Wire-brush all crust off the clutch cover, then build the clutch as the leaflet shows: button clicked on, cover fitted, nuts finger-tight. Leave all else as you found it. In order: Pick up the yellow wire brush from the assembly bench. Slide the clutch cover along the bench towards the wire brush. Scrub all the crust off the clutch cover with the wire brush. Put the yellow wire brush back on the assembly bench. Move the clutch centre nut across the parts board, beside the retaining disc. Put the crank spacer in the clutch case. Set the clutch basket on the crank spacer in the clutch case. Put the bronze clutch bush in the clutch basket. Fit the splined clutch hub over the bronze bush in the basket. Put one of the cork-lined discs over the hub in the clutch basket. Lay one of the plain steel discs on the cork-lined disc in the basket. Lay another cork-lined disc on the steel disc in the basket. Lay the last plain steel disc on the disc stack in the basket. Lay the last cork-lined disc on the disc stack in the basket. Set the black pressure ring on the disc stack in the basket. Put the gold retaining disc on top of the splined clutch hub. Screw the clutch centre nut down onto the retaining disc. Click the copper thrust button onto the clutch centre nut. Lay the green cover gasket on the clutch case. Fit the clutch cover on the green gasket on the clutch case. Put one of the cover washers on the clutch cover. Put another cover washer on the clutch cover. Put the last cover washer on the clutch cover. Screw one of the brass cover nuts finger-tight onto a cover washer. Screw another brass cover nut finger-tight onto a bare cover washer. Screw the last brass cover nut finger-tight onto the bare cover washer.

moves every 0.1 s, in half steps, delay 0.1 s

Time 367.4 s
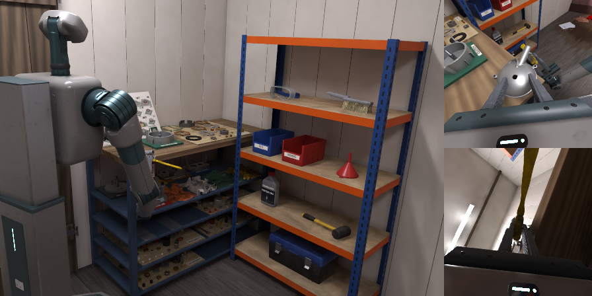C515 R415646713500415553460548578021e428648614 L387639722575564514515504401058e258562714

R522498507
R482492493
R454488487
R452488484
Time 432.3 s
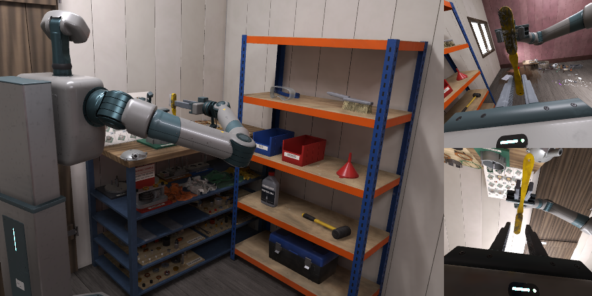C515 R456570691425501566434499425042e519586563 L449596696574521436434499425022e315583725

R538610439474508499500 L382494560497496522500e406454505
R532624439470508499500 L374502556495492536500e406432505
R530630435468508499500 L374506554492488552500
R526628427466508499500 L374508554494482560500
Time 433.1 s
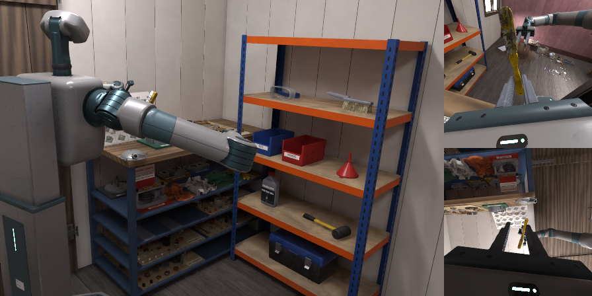C515 R469611666432526569426475437042e517581535 L407597716565552445456466417022e283558724

R513608396464506497500 L370508558500466560500e447430478
R510602388462504497500 L370506558502464558500e451436476
R506596382462502497500 L368506558504462556500e453444474
R504592378462502497500 L368506560506458554500
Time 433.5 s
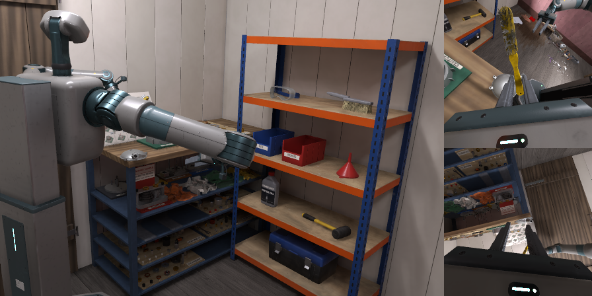C515 R472631647435542564424463447042e515574524 L384599726552573456490454412022e271546720

R504586376462502499500 L368506562508456554500
R502578370462502499500 L370506562510454552500
R500570366462500497500 L368504562512454550500
R497562360460500497500 L368502560516452547500e465472475
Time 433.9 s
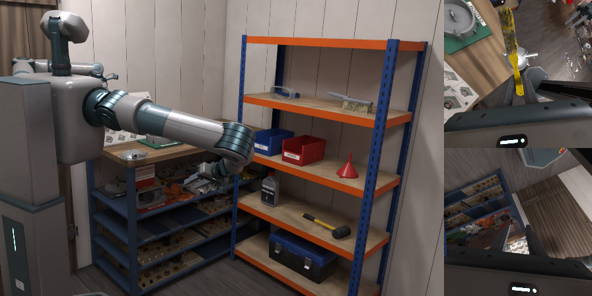C515 R473648625437556553422453458042e513565516 L360601737535589471528460413022e262539715

R495556358460498497500 L368502560519450545500e463476473
R493548354460498497500 L370500558521450541500e465484475
R493540352460496497500 L376500558523452539500e469490477
R493530348458496497500 L396498549521460531500e475492481
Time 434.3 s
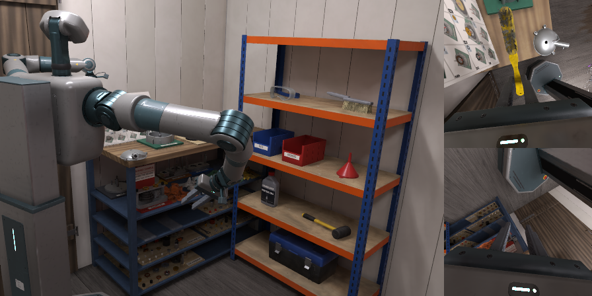C515 R473659599438569538421446470042e510556510 L336602748515598488562481424022e254535709

R491522346456496499500 L423498536515470523500
R491510346456494499500 L455498521510482514500
R491502344456492499500e485450483 L478498509
R493490346456492499500 L494498504
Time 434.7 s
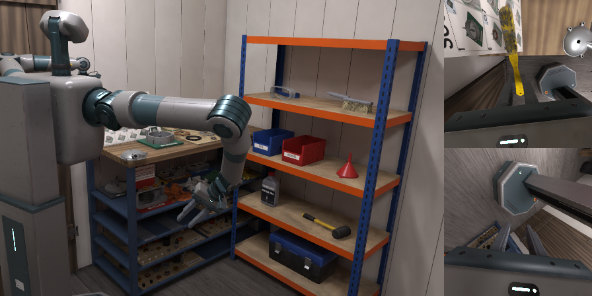C515 R472663571439577517421441484042e508545506 L321602755501600499579498438022e250534706

R493482344456492499500
R491470346454490499500
R493458348454488501500
R495448354452486500500
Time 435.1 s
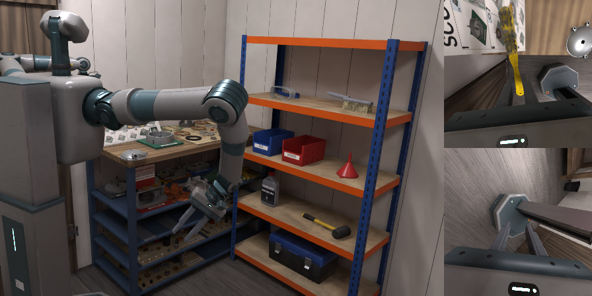C515 R471661543439579493421439497042e505535504 L320602755500600500579500439022e250534706

R496442362454486501500
R498448386462488501500
R501458416472492501500
R500474450482494501500
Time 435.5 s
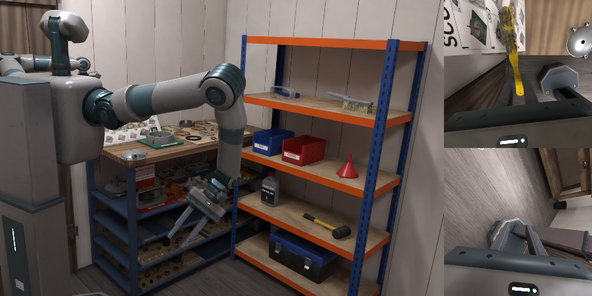C515 R470651518441574467420440508042e503524506 L320602755500600500579500439022e251534706

hold
hold
hold
hold
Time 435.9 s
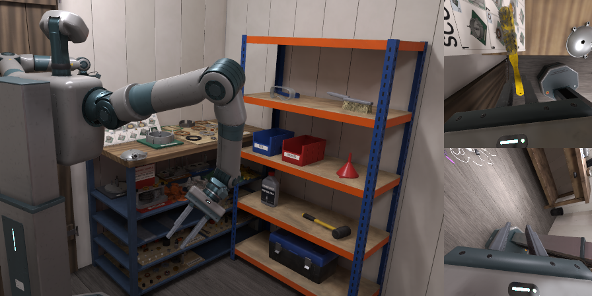C515 R470648512442571460421440510042e502522506 L320602755500600500579500439022e251534706

hold
hold
R498498496
hold
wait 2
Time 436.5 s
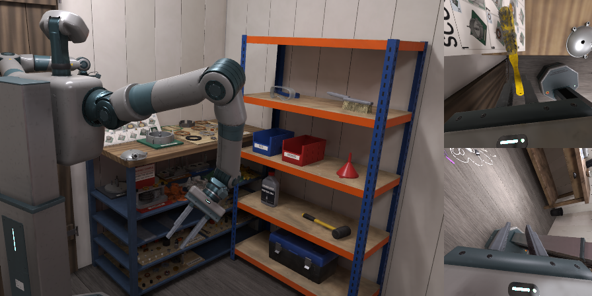C515 R470648512442571460421440510042e502522506 L320602755500600500579500439022e251534706

hold
B505498499
B512494498
B521490496
B529487494
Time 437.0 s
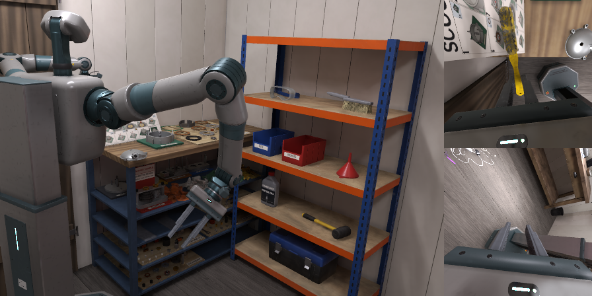C515 R472648513442571460420440511042e504522507 L323601757501600500579500438022e253534708

B536483493
B542480492
B548477491
B553475490
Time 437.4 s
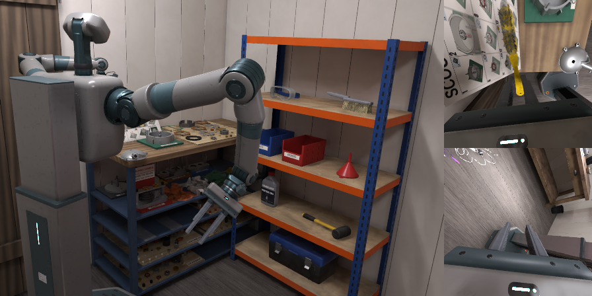C515 R486648521441571462421440512042e517522514 L343602769500600500577500437022e270534720

B557473489
B560472488
B562471488
B562470488
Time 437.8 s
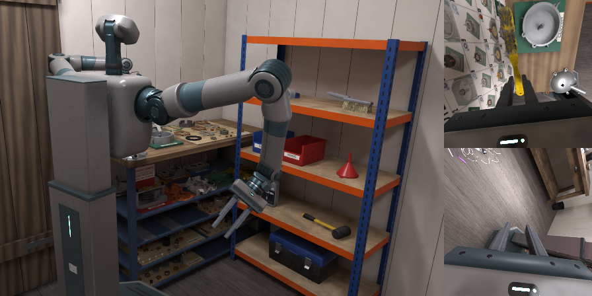C515 R508648533439571464421440515042e537522524 L373602785500600500575500434022e297534738

R498500498 B562470487
B561471488
B559472489
B556473489
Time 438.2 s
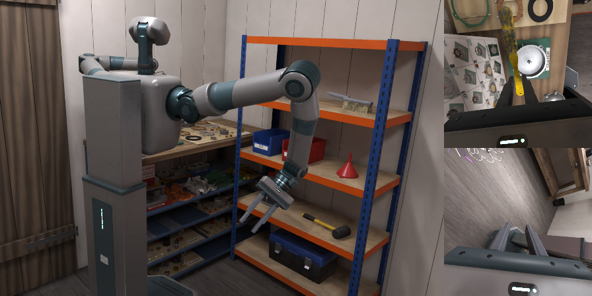C515 R531648544438571466422440518042e560522534 L406602801500600500573500431022e328534757

B551476489
B545479491
B539481493
B533484494
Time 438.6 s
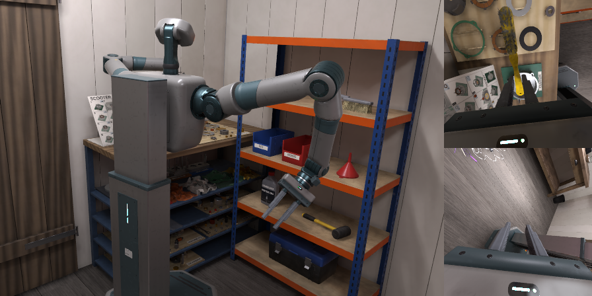C515 R550648552437570468423440520042e579522541 L432602812500600500571500429022e354534771

B525488495
B517492496
B509496498
B505499499
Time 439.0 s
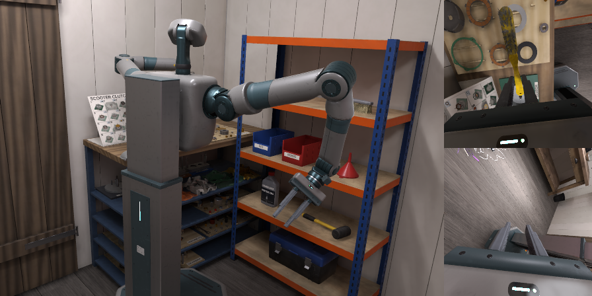C515 R559648555436570469423440521042e589522545 L445602817500600500570500428022e367534778

B508500498
B516499497
B525497495
B534496493
